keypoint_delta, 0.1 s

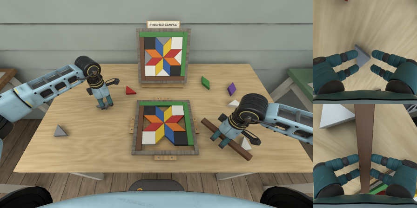R 276 533 202, 1 100 0, -75 1 -66, 18, tips 19 -17 108, 19 17 109, -19 17 108, -19 -17 108. L -247 532 380, 1 100 0, 45 0 -89, 24, tips 19 20 109, 19 -20 108, -19 -20 109, -19 20 109. Base. Head 0 55. Camera 568, 0 82 57, 100 0 0

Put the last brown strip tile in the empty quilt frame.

R421500484482501496515500506t500504498i500493496m500493496r500507496 L478506500501500497493500503t500500500i500500500m500500500r500500500 B500500500
